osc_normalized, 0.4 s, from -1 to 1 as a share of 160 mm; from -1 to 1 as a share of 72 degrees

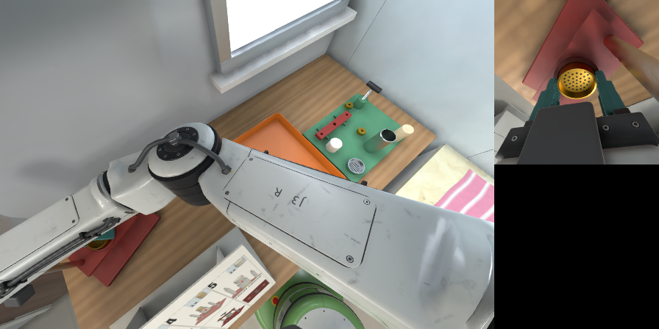R 593 566 94, 0 0 -100, -2 -100 0, 57. Base. Head -17 69. Camera 496 179 570, 35 -11 -93, -30 -96 0

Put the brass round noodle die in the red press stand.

[0.000, -0.003, -0.021, 0.000, 0.000, 0.000, -0.45, 0.000, 0.000, 0.000, 0.000, 0.000]
